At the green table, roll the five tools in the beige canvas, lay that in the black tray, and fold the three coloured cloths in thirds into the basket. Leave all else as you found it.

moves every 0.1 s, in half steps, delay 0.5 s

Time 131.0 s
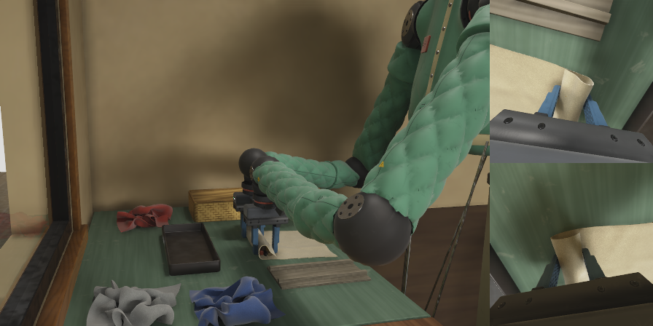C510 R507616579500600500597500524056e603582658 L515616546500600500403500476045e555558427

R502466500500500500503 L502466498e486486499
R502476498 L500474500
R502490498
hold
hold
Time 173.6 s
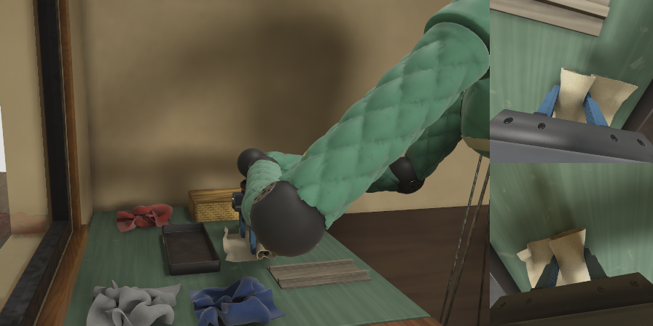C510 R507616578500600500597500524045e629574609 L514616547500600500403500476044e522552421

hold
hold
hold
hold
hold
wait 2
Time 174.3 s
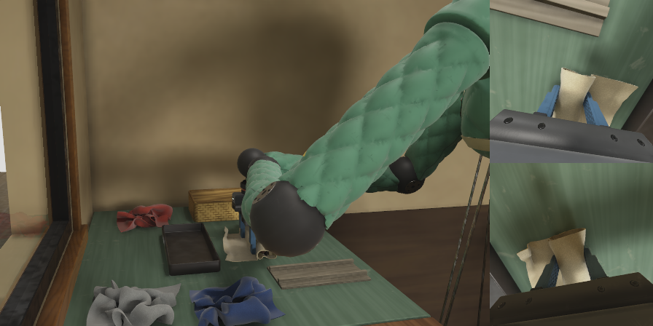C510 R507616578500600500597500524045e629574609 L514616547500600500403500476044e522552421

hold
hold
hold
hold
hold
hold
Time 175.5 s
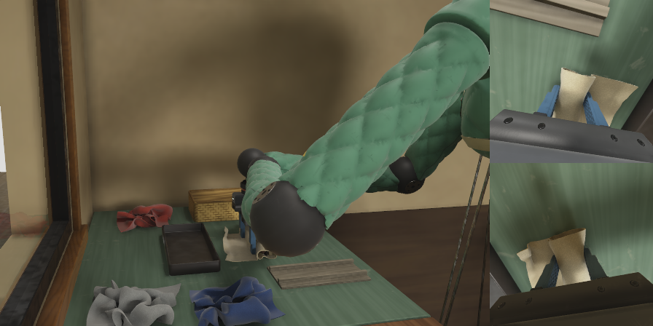C510 R507616578500600500597500524045e629574609 L514616547500600500403500476044e522552421

hold
hold
hold
R502498500500500502497 L502498500500500500497
L502498498
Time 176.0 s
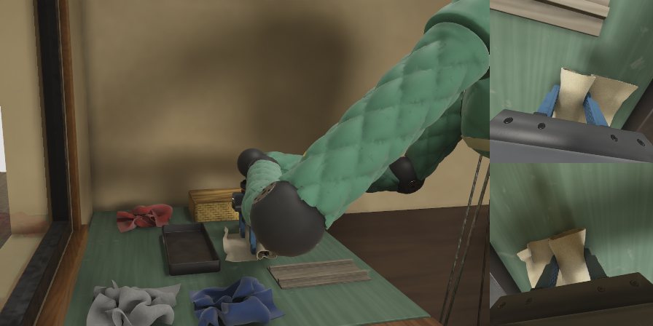C510 R507616578500600500597500524045e629574609 L514616547500600500403500476044e522552421

R502500500
R502498500500500500497
R502498500 L502498500498498500497
R502498500500500500497
L502498500500500500497
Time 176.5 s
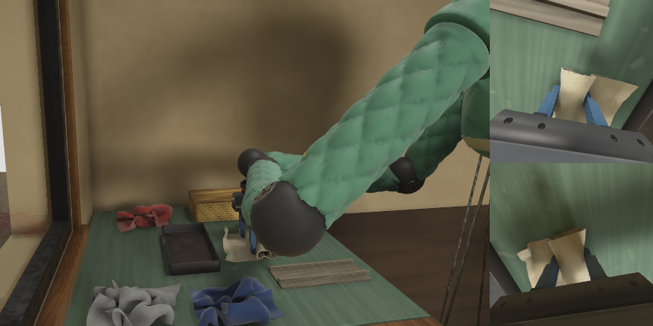C510 R507616578500600500597500524042e629574609 L514616546500600500403500476043e522552421

hold
hold
R502498500500500500497 L504498500500500500497
hold
R502498502500500500497 L502498500500500502497
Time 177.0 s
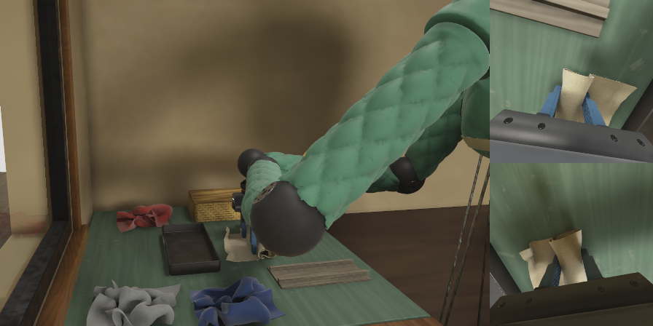C510 R507616578500600500597500524037e629574609 L514616546500600500403500475036e522552421

hold
R502498502500500500497 L502500500498500500497
hold
R502498500500500502497 L502500500500500500497
hold
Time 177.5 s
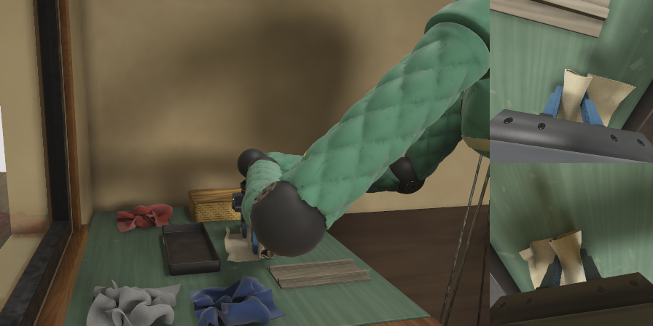C510 R507616578500600500597500524032e629574609 L514616546500600500403500476031e522552421

R502498500500500500497 L502498500500500500497
hold
hold
R504498502500500500497 L502500500500500500497
Re494502492
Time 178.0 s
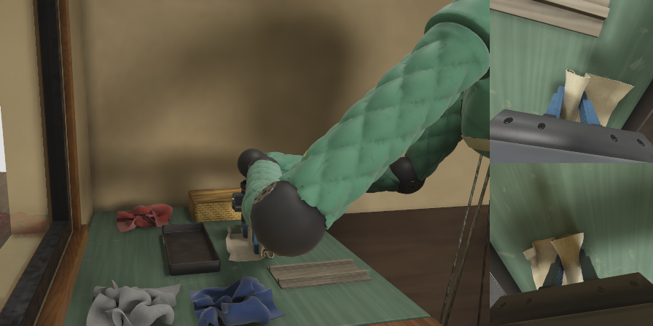C510 R507616578499600499597501524028e629574609 L514616546500600500403500476027e522552421

hold
hold
hold
hold
hold
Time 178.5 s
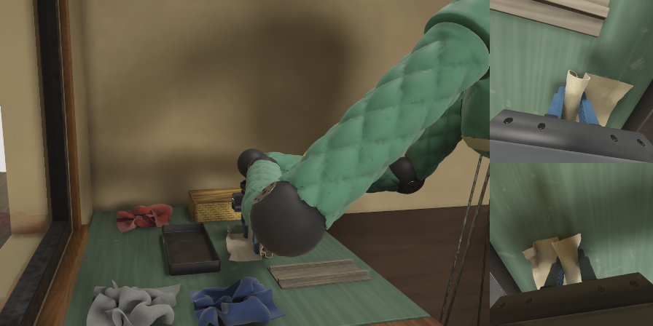C510 R507616578500600499597500524024e629575608 L514616546500600500403501476024e522552421

hold
hold
hold
hold
hold
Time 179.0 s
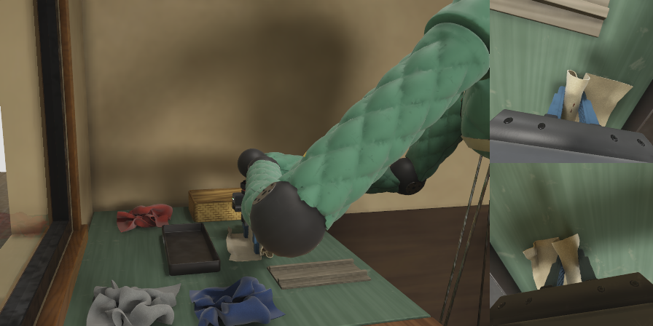C510 R507616578500600499597500524024e629575608 L514616546500600500403501476024e522552421

hold
hold
hold
hold
hold
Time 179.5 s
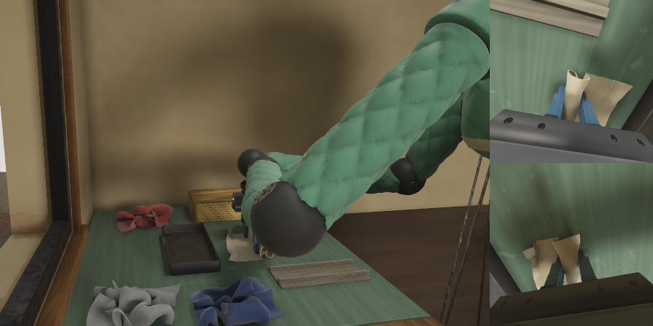C510 R507616578500600499597500524024e629575608 L514616546500600500403501476024e522552421

hold
hold
hold
hold
hold
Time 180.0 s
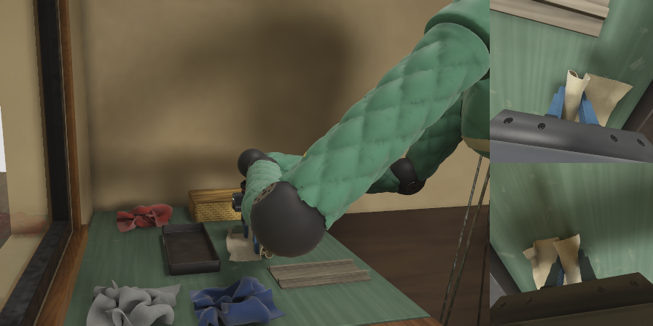C510 R507616578500600499597500524024e629575608 L514616546500600500403501476024e522552421

hold
hold
hold
hold
hold
hold
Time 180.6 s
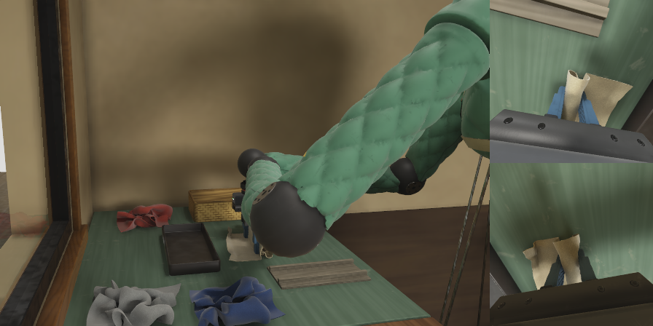C510 R507616578500600499597500524024e629575608 L514616546500600500403501476024e522552421

hold
hold
hold
hold
hold
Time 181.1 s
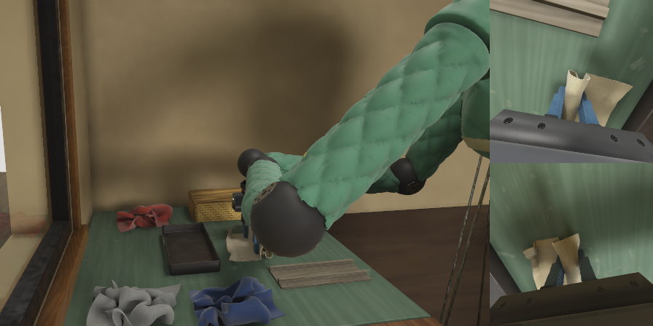C510 R507616578500600499597500524024e629575608 L514616546500600500403501476024e522552421

hold
hold
hold
hold
hold
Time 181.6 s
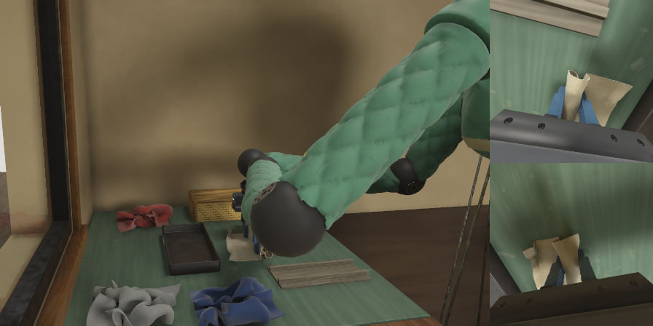C510 R507616578500600499597500524024e629575608 L514616546500600500403501476024e522552421

hold
hold
hold
hold
hold
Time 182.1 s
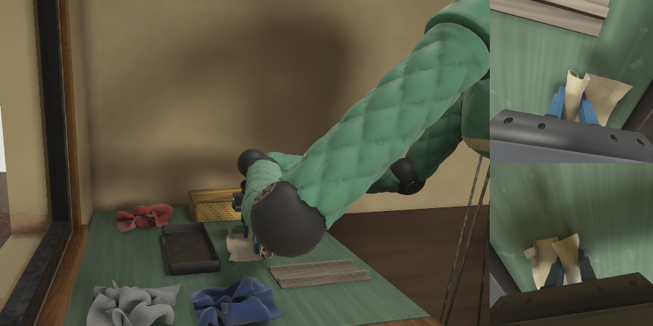C510 R507616578500600499597500524025e629575608 L514616546500600500403500476024e522552421

hold
hold
hold
hold
hold
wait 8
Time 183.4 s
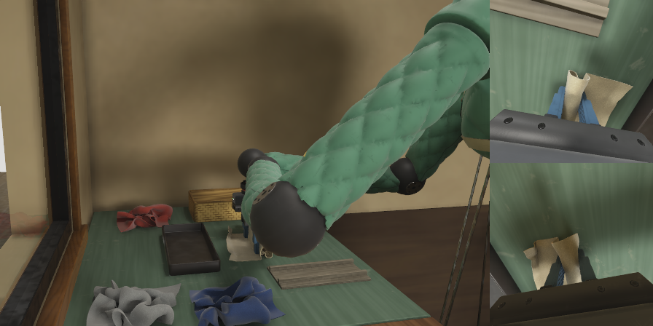C510 R507616578500600499597500525025e629575608 L514616546500600500403500476024e522552421

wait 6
R502486500 L502488500498500502500
R502474500502500502500 L502476498498500504500
R502466500500500504500 L502468498498500506500
R502464498500502506497 L504466498498500506500e486488507
R502464500498502506508 L504466500498500506500
R500466500498500506500 L502468500498498506500
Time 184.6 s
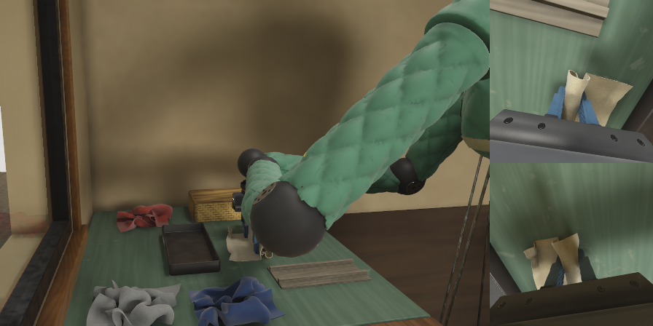C510 R507616578500600499597500525025e629575608 L514616546500600500403500476024e522552421

R500464500498500508508 L500466500498500508500
R498462500498500510500 L498462500496500510500
R496460498496500510500 L496460498496500510500
R494458498497500512500 L496458498497500512500
R492460496497500514500 L494460496497500514500
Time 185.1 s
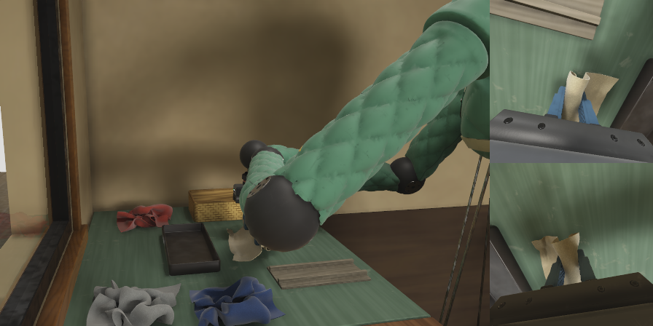C510 R507608578496600499597504524024e630575610 L514609546496600499403495476024e520550421

R492464496497500514500 L492464496495500514500
R490470498497500514500 L488470499497500514497
R488478499497500514508 L488478499497500514500
R486486497497500514508 L486486497497500514497
R484492497497500514500 L484492495497500514500
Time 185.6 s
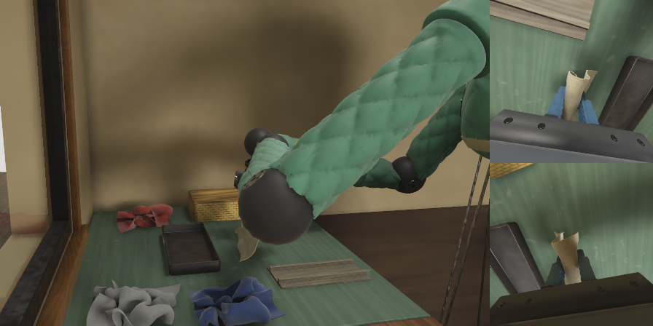C510 R505599578486599497596514524023e631574612 L513599546486599497404486476023e517547422

R480494495497500516500e499506486 L480494493495500516500
R476494493497500516500 L476494493495500516500
R472494491497500514508 L472494493497500514500
R468496491497500516500 L468496491497500514500
R463496490495500516500 L464496492497500516500
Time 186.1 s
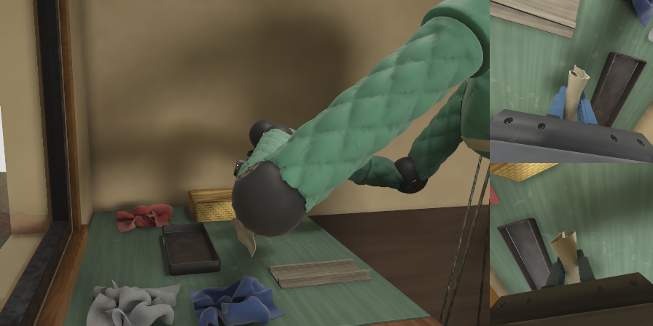C510 R501594577474596494594526523022e633575612 L509594545474596494407473476021e515545423

R461496490495500516500 L461494490495500516500
R460494490497500516508 L458494490497500516500
R461496490497500516500 L460496492497500516500
R476496493 L476496495
R492496496
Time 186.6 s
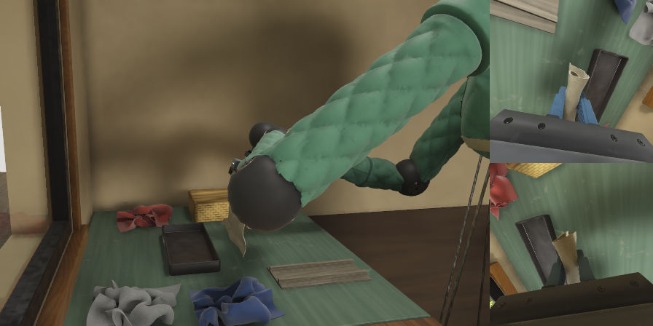C510 R493593575462592491589539522022e633577609 L501594543461592490411460478022e513542423

hold
hold
hold
hold
hold
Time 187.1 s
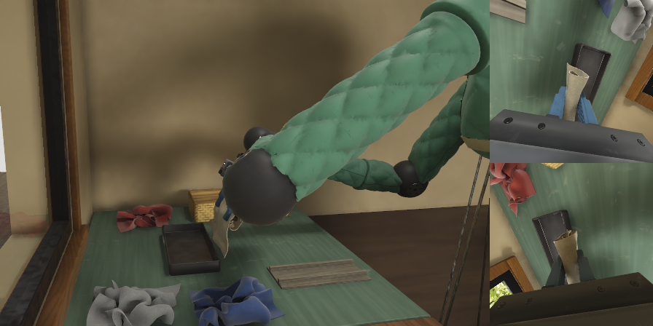C510 R484593573452587489584550521022e630576606 L492593540452587488416450479021e512540422

hold
hold
hold
hold
hold
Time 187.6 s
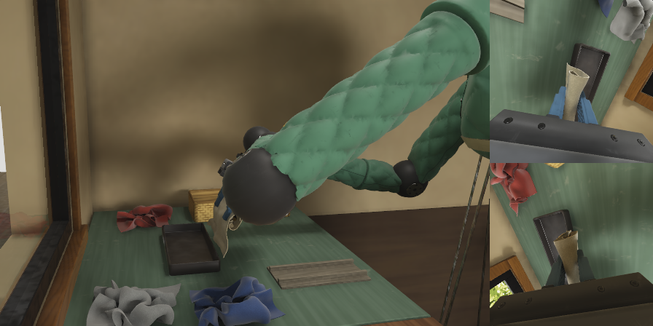C510 R484593572452587489584550521021e630576606 L492593540451587487416450479021e512540422

hold
hold
hold
hold
hold
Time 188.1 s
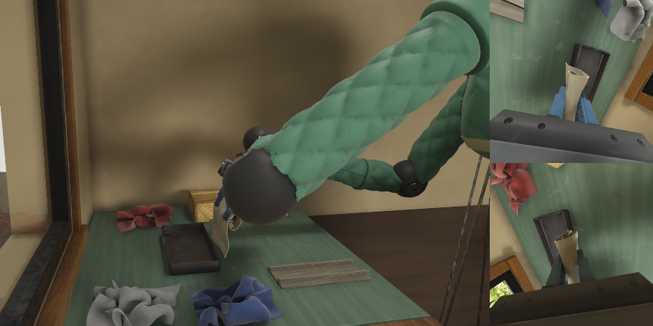C510 R484593572452587489584550521021e630576606 L492593540451587487416450479021e512540422

hold
hold
hold
hold
hold
